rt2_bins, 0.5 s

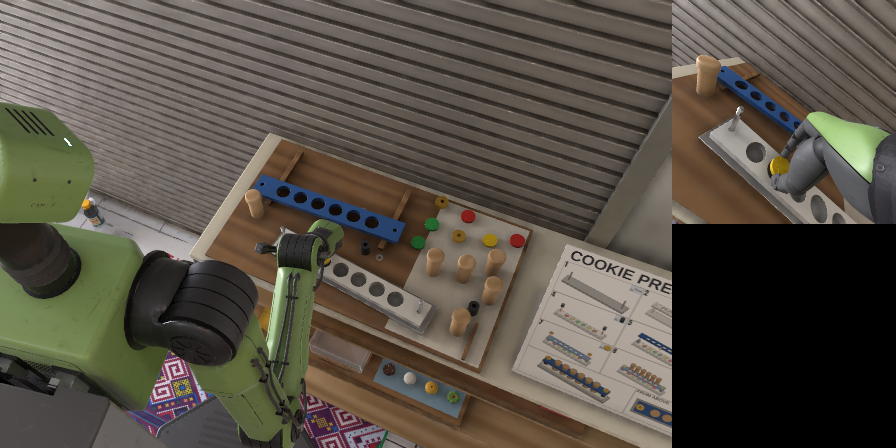R 411 -195 59, 0 0 -100, 99 -15 0, 15, tips 15 26 124, 15 69 126, 6 45 67, -10 42 59. Base. Camera -185 -423 1210, 50 16 -85, 24 -97 -4

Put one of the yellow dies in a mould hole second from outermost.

0 128 128 123 128 128 128 255 127 125 129 128 131 129 128 128 128 128 128 128 128 128 128
